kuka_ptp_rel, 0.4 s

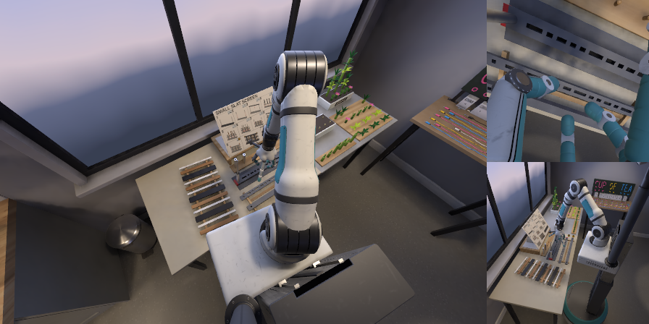R joints 24 42 118 7 21 81, 465 -171 165, 1 4 -100, -38 -92 -4, 45, tips 0 -31 146, 112 -37 130, 18 24 146, -18 24 147, -109 -35 132. Torso joints 861. Base. Camera 7 157 1015, 50 -22 -83, -41 -91 0

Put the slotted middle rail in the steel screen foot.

PTP_REL {A1 2.29, A2 3.57, A3 -0.13, A4 -2.31, A5 -2.95, A6 16.10}
GRIP(44.7)
